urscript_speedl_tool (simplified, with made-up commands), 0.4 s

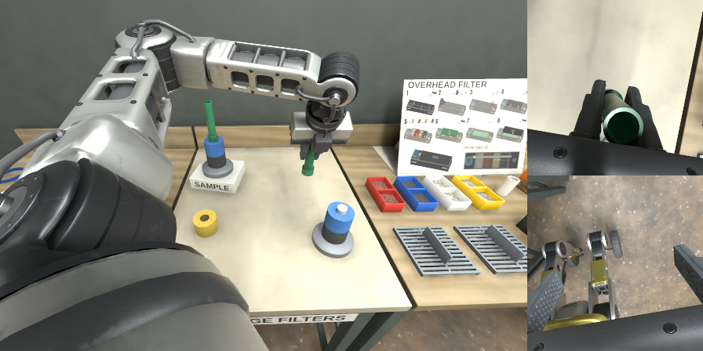R 371 155 -122, 0 100 0, 60 0 -80, 110. L 109 276 436, -1 90 44, 100 0 1, 20. Base. Head 53 38. Camera 1265, 0 62 79, 100 0 0

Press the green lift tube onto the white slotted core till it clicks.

right: speedl(in_tool([0.000, 0.000, 0.000, 0.00, 0.00, 0.00]), a=5)
right: rq_move(0)
left: speedl(in_tool([-0.176, 0.103, -0.104, -0.11, 0.01, 0.24]), a=5)
left: rq_move(255)
set_base([0.000, 0.000, 0.000])
set_head([0.00, 0.00])
